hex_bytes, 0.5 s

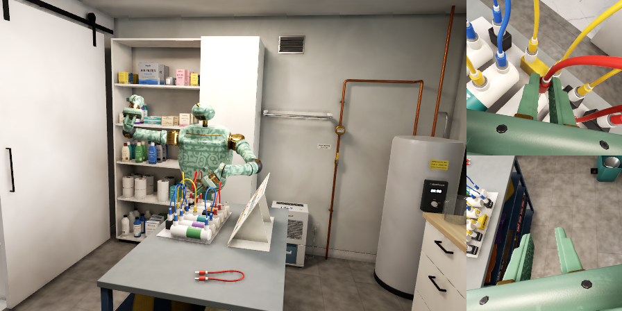R -636 155 1837, -1 68 -74, -100 -8 -6, 28. L -191 498 1559, -76 62 -21, -30 -5 95, 14. Base. Camera 642, 1 17 98, 100 -4 0

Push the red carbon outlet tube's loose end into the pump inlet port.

800800800800800800BDA7F879486D7DD81E8AEFEF800800800
